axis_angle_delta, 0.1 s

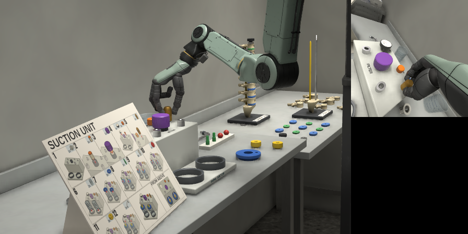R 510 -165 181, 2 2 -100, 93 38 3, 20, tips 19 36 150, 31 75 151, 8 75 151, -13 48 79. Base. Camera -186 1564 568, 35 -91 -22, -93 -35 -4

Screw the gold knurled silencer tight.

position: 0.0 0.0 0.0; rotation: 0.02 0.06 -1.00 8.0; gripper: 0.2; thumb: 0.3 2.2 -0.8; index: -0.2 -0.9 -0.4; middle: 0.0 -0.9 -0.5; ring: 0.0 0.0 -0.3
base: 0.0 0.0 0.0
